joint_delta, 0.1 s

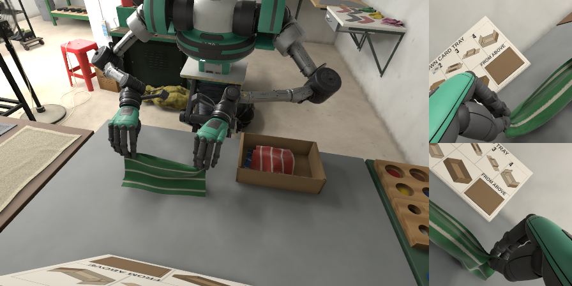R joints 28 49 -38 120 6 -48 48, 556 -146 874, 47 10 -87, 85 21 48, 0, tips 15 38 125, 22 53 126, 4 53 126, -13 47 121, -28 49 109. L joints 57 44 -72 116 -1 -58 73, 558 55 876, 47 -12 -87, -85 19 -49, 0, tips 14 -37 124, 21 -49 125, 4 -50 126, -12 -47 122, -28 -49 109. Torso joints 228. Base. Camera 1024 159 1357, -76 -10 -65, -17 98 5

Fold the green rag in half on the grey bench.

R466505507515465511519500t501518493i498489496m500494497r500500500l500501500 L475508497514458501521500t503485495i500508497m500504498r500500500l500500500 B500500500
